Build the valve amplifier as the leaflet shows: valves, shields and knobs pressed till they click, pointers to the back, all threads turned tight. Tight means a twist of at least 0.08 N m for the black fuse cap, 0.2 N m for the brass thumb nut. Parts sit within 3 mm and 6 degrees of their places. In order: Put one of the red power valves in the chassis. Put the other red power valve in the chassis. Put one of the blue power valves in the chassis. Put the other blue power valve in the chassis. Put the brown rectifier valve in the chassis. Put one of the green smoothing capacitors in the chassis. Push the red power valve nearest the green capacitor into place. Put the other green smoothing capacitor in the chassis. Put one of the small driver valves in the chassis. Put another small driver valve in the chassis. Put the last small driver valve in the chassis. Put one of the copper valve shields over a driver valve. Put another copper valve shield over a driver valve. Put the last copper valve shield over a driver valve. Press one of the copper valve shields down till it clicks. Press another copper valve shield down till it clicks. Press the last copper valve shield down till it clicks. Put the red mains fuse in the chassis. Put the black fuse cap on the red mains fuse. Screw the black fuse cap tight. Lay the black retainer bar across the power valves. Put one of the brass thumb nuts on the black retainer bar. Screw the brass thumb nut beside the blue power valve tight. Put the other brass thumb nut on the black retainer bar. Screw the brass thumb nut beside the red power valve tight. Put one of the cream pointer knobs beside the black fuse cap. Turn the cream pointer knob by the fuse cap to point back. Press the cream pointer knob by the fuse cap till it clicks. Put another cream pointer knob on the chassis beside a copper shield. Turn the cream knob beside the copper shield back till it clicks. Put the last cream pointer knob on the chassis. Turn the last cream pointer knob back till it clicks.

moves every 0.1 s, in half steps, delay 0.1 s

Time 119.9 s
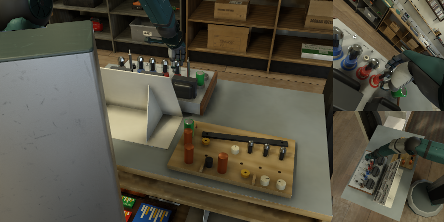C535 R511648544500600500541500591044t515518624i524576625m507576625e476534459

Rt500512500i500488500m500489500
Rt500512500i500489500m500489500
Rt500502500i500499500m499500500
Rt501505498i499500499m499499499
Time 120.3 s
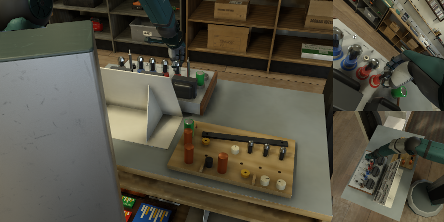C535 R511648544500600500541500591026t515526625i524567625m507567625e476534459

Rt501511497i499497499m499496498
hold
R501500498t500508498i500495499
R503500495m500495499
R504500495
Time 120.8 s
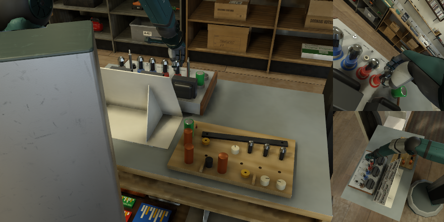C535 R511648544500600500541500591024t515529624i524567625m506568625e477534459

R504500495500502500500
Rt501508498
hold
hold
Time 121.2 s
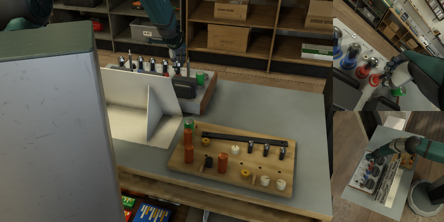C535 R511648543500600500541500591024t515528624i524566625m506567625e477533458

R499510497t501516496i499492498m500492497
R499520497t502525491i498487496m500487495
R499526497t503528490i498486496m500487495
R499532497t503531487i498485495m500485494
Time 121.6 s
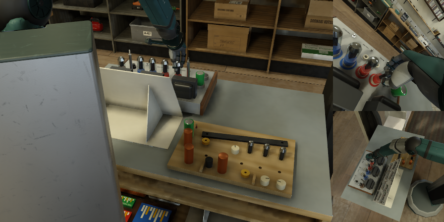C535 R511649543500600501541499591022t515529623i524565624m506566624e477534458

Rt504534485i497483495m499483494
R500530496t504536483i497483494m499483493
hold
hold
R499522497
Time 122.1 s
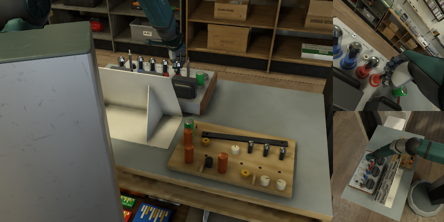C535 R511649543501600501541498591021t515530623i524565624m506566624e477535458

R499514497
R501506498
R501500498
R501498498
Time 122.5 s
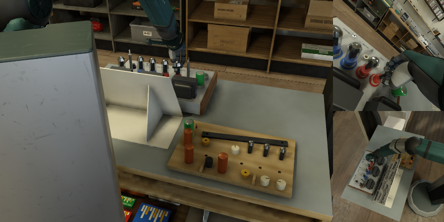C535 R511649543500600500541499591021t515530623i524565624m506566624e477534458

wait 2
Rt502519494i498491498m500491497
Rt500499500i500499500m500499500
Rt500498500i500502500m500502500
Rt500496500i500504500m500504500
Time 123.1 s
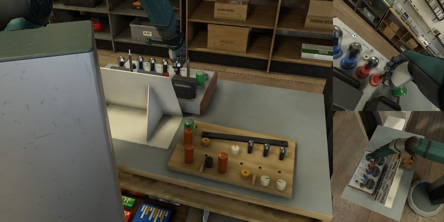C535 R511649543500600500541500591023t515528624i524566625m506567624e477534458

Rt500492500i500508500m500508500
Rt500492500i500509500m500508500
Ri500504500m500503500
Rt500498501m500500501
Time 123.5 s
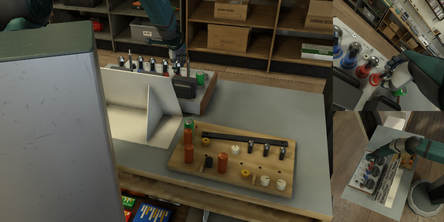C535 R511649543500600500541500591038t515521624i524574625m506574625e477534458

hold
hold
hold
R500482500
R499460497t500495500i500505501m500505500
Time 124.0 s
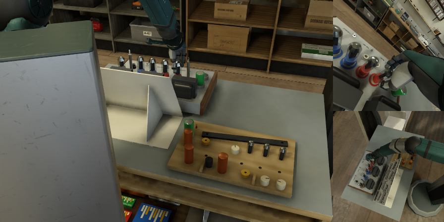C535 R511649543500600500541500591041t515519624i524575625m506575625e477534458

R501432489
R504412478500502500500
R517414453500506500500
R530428426499510502500
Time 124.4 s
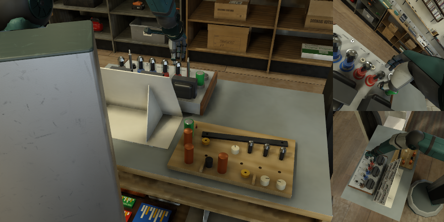C535 R512636541501600501542499591050t515515625i524579626m506579626e477519458

R546446411497514501500
R556458407497516501500
R555468402497516501500
R546474396500516500500
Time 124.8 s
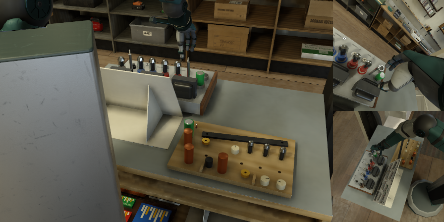C535 R520623523500600500550499586050t515514624i524579626m506579626e482501450

R525480390500514500500
R502488386497512501500
R482500388497510501500
R469516391499508502500
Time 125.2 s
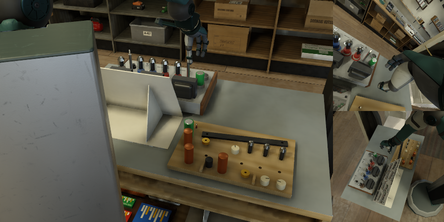C535 R525619501500600501559499581050t515514624i524579626m506579626e486489441

R467540401500506500500
R472564410498506499500
R483586428497506501500
R493600448499506502500
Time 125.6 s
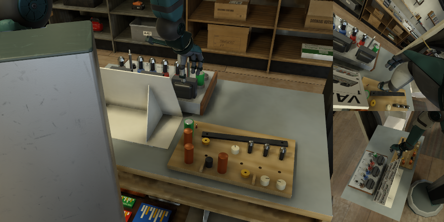C535 R518626480501600500563499577050t515514624i524579626m506579626e489488438

R500608467500506500500
R500606480
R501586489
R500562496
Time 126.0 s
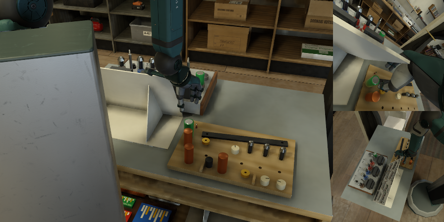C535 R517648472500600500566500575050t515514624i524579626m506579626e496508442

R500534500
R500514500
hold
hold
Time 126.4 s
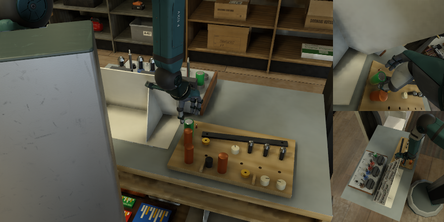C535 R517657471500600500566500575050t515514624i524579626m506579626e498517444

hold
R500516500
R500532500
R502540501
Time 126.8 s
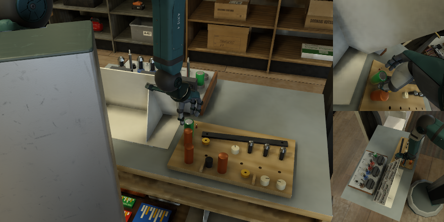C535 R517660471500600500566500575050t515514624i524579626m506579626e498518444

R501538498
R501526498
R500512500
hold
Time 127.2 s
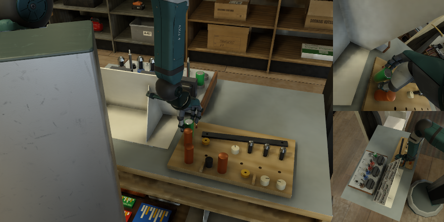C535 R518666471500600500566500575050t515514624i524579626m506579626e498525444

hold
Rt500508500i499493500m500494500
Rt500513500i499487500m500488500
Rt500505500i500494500m500494500
Rt500505499i500497499m500498499
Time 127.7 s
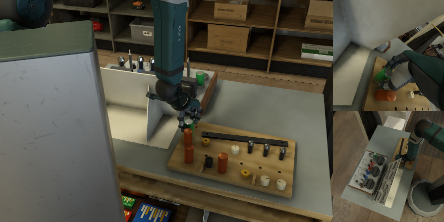C535 R518666471500600500566500575038t515521625i524573626m506574626e498526444

Rt501510498i500495498m500496498
Rt501515497i499493498m500493498
Ri499493499
Rt501512497
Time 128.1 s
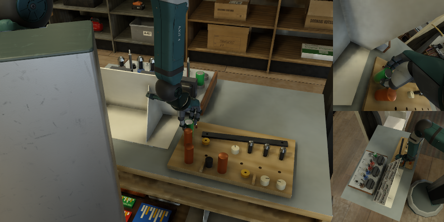C535 R518666471500600500566500575029t515526624i524569625m506570625e498526444

hold
hold
R500484500i499493498
R502462501
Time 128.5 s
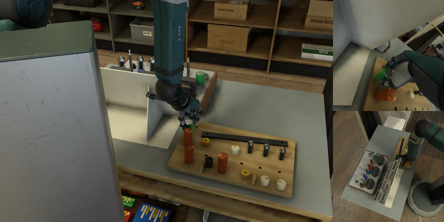C535 R518666471500600500566500575028t516526624i524569626m506569625e498526444

R502434505
R502410510
R504398520499498502500
R508394530500496500500
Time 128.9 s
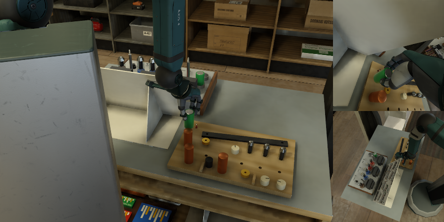C535 R518653472500600500566500575028t515526624i524569625m506569625e497513443

R510400544500496500500
R515410558499494502500
R519424573499494502500
R522436585500492500500
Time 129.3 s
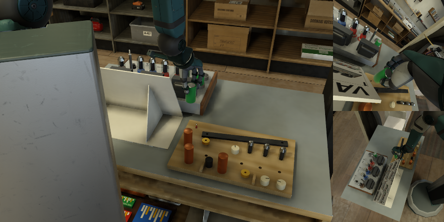C535 R520632481500600500564500577028t515526624i524569625m506569625e491494440

R524450595500492500500
R524460600500492500500
R525466602500492500500
R527466603501492498500
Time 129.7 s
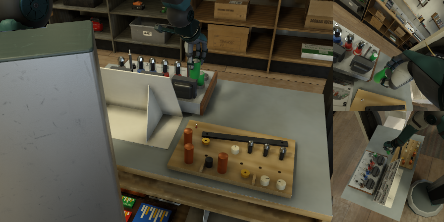C535 R525621500500600500559500580028t515526624i524569625m506569625e487491442

R525468602503494499500
R525466602502494501500
R525468602500494500500
R527470603503494499500
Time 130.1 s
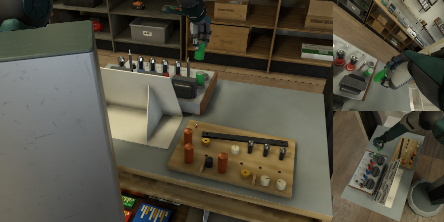C535 R531614522500600499555501583028t515526624i524569625m506569625e485497446

R527476603503496499500
R525484598503496499500
R518500575
R511514547503498499500
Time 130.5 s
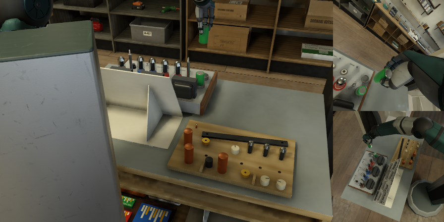C535 R537609544500600499552501585028t515526624i524569625m506569625e485513452

R505514522
R501508507
hold
hold
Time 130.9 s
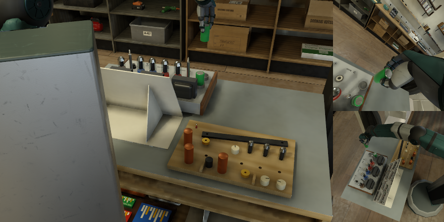C535 R539611550500600500551500586028t515526624i524569625m506569625e485524454

hold
hold
R501506498
R501518498e500520500
R500532500e500536500
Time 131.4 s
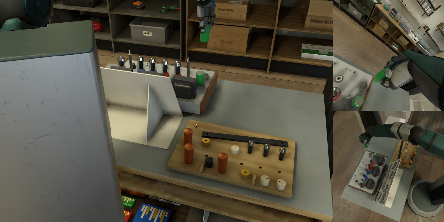C535 R539612550500600500551500586028t515526624i524569625m506569625e485524454

R500544500t500511497e500548500
R500550500e500552500
R500556500e500558500
R500554500e500556500
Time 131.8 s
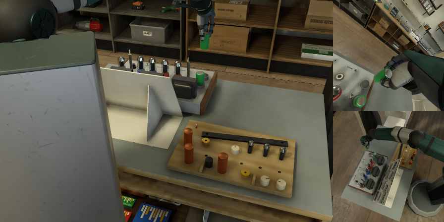C535 R539620550500600500551500586028t515526624i524569625m506569625e485533454

R500550500e500550500
R500544500e500546500
R500542500e500546500
R500544500e500546500
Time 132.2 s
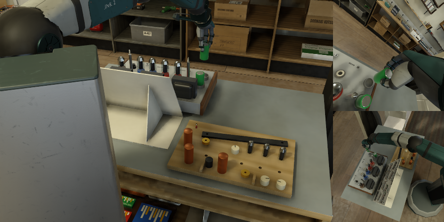C535 R539632550500600500551500586028t515526624i524569625m506569625e485544454

R500546500e500546500
R498544499e500544500
R500544500e500544500
R500538500e500540500
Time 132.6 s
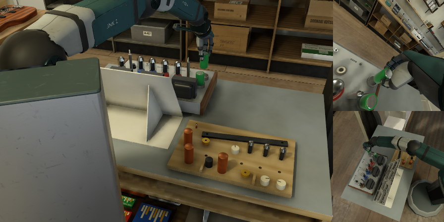C535 R539642550500600500551500586028t515526624i524569625m506569625e485554454

R500528500e500532500
R500514500
hold
hold
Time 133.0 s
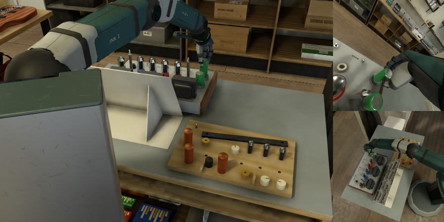C535 R539649550500600500551500586028t515526624i524569625m506569625e485561454

hold
hold
hold
R501510498
R503520499
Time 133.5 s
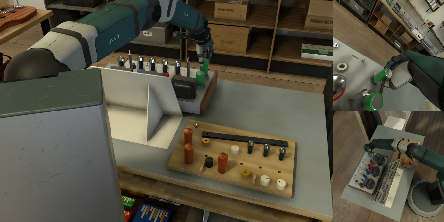C535 R539648550500600500551500586028t515526624i524569625m506569625e485561454

R502522501
R502520501
R500520500
R500518500500500500500
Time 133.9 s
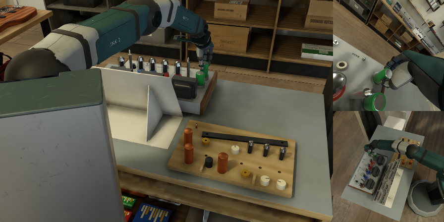C535 R539653550500600500551500586028t515526624i524569625m506569625e486565454

R500512500
R500508500
hold
hold
